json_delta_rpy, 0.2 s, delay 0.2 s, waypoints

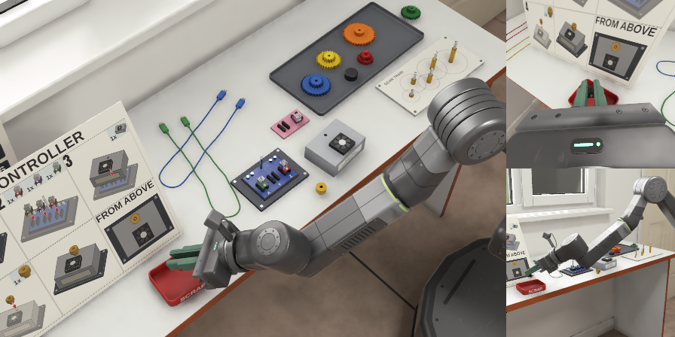R 585 623 818, 77 34 -53, 41 -91 0, 11. Camera 64 1062 1980, 37 -47 -80, -79 -61 0

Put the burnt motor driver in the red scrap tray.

{"arm": {"position": {"x": -0.1, "y": 15.5, "z": -18.3}, "rotation": {"roll": 0.2, "pitch": -0.3, "yaw": 0.5}, "grip": 0.00}}
